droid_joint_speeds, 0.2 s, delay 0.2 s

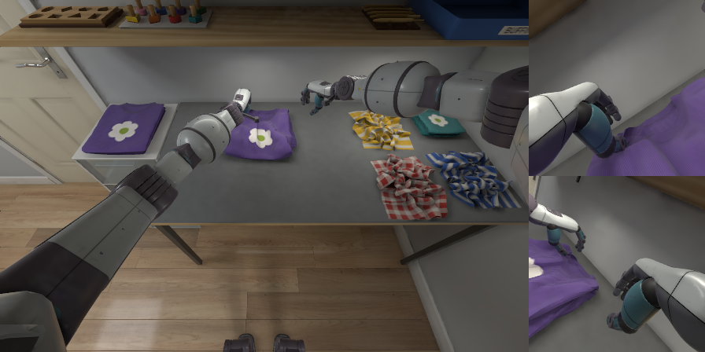R joints 100 34 -114 61 -68 10 167, 967 -203 903, 25 14 -96, 84 45 29, 40, tips 21 27 153, 30 88 154, 5 88 154. L joints 66 13 -50 49 -13 -22 61, 1037 87 848, 56 -6 -83, -82 8 -56, 37, tips 22 -29 153, 30 -86 155, 5 -87 154. Torso joints 523. Base. Head 0 54. Camera 155 0 1488, 58 0 -81, 0 -100 0

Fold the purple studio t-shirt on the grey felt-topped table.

[0.00, 0.00, 0.00, 0.00, 0.00, 0.00, 0.00, 0.66, 0.000, 0.000, 0.000, 0.000, 0.000, 0.000, 0.000, 0.000, 0.000, 0.05, 0.02, -0.07, 0.00, 0.15, -0.04, -0.06, 0.69, 0.000, 0.000, 0.000, 0.000, 0.000, 0.000, 0.000, 0.000, 0.000, 0.000, 0.000, 0.000, 0.00, 0.00, 0.00]
